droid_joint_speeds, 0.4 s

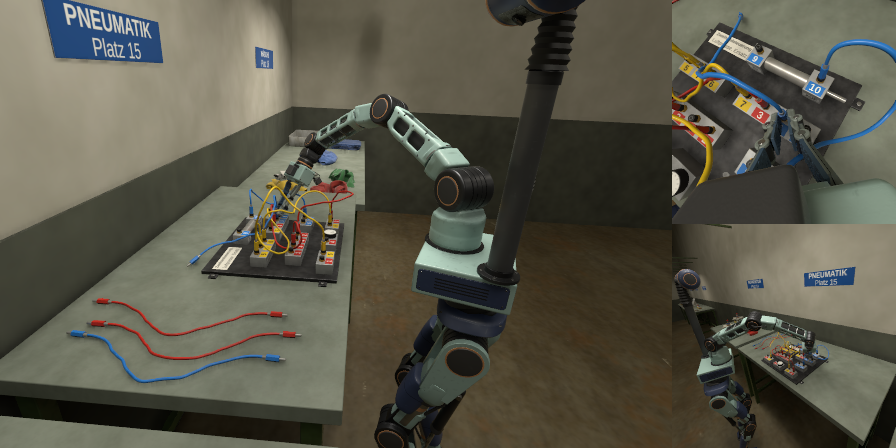R joints 40 61 21 62 19 62 -103, 663 -171 965, 26 52 -82, 90 -44 1, 12. Torso joints 415. Base. Camera -15 942 1445, 35 -86 -38, -92 -39 4

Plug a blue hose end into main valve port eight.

[0.01, -0.02, 0.01, 0.01, 0.01, 0.01, 0.00, 0.79, 0.002, 0.000, 0.000, 0.000]
